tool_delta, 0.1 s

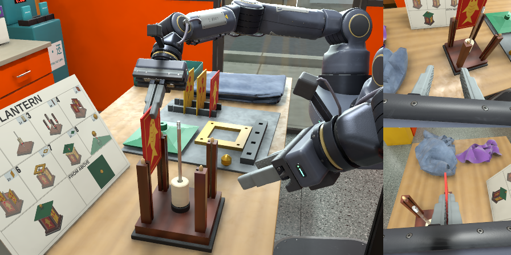R -87 312 696, -19 57 -80, -97 0 24, 3. L 96 313 469, -64 62 47, 59 0 81, 44. Base. Camera 582, 0 45 89, 100 1 0

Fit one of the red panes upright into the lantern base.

R474499517500500500498 L500500500 B500500500
